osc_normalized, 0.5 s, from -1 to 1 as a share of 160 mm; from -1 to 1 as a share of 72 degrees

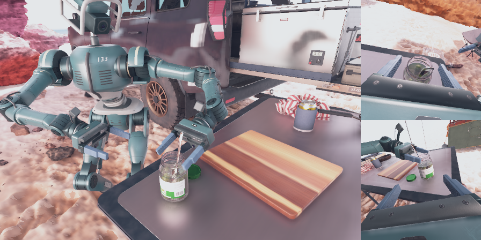R 524 229 122, 26 94 -21, 96 -27 -1, 110. L 598 415 129, 69 -61 -38, -66 -75 0, 95. Camera 1089 481 464, -91 -8 -41, -7 100 -4

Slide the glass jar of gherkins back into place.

[0.000, 0.000, 0.000, 0.000, 0.000, 0.000, -1.00, -0.257, 0.227, 0.150, 0.000, 0.000, 0.000, -0.73]
